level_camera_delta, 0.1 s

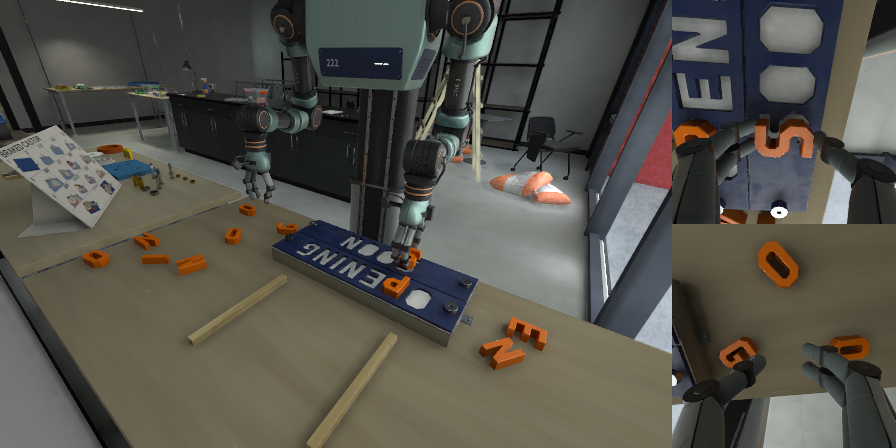R -228 373 887, 0 100 -1, -77 0 63, 38, tips 0 -28 145, 12 27 146, -12 27 146. L 187 400 623, 0 100 -1, 59 0 81, 58, tips 0 39 145, 12 -37 147, -12 -37 147. Base. Camera 479, 1 46 89, 100 -3 0

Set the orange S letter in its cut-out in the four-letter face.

R500500500500500500500t500500500i500500500m500500500 L499511501500499500485t500469491i500525494m500525494 B500500500
